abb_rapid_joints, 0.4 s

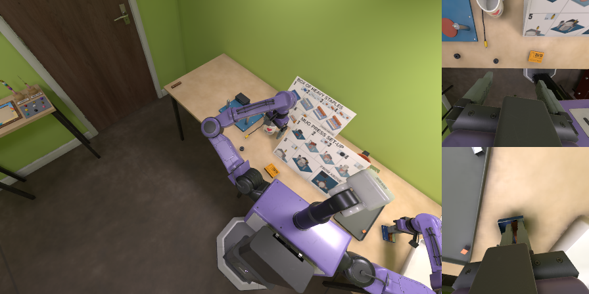R joints 108 75 58 94 -60 -91 17, 486 -455 28, 0 0 -100, 44 -90 0, 12. L joints 154 75 60 117 -4 -145 86, 369 330 310, 0 0 -100, -26 -97 0, 94. Torso joints 665. Base. Camera -278 152 1145, 40 31 -86, 67 -74 5
T_ROB_R: MoveAbsJ [108.3,75.5,58.4,94.1,-59.5,-90.7,17.3], vmax, fine, tool0;
T_ROB_R: g_MoveTo 11.9;
T_ROB_L: MoveAbsJ [153.7,75.2,60.0,117.0,-3.8,-145.2,85.9], vmax, fine, tool0;
T_ROB_L: g_MoveTo 94.0;
Set_torso [665.1];
Set_base [0.0,0.0,0.0];

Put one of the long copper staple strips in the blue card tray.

T_ROB_R: g_MoveTo 26.9;
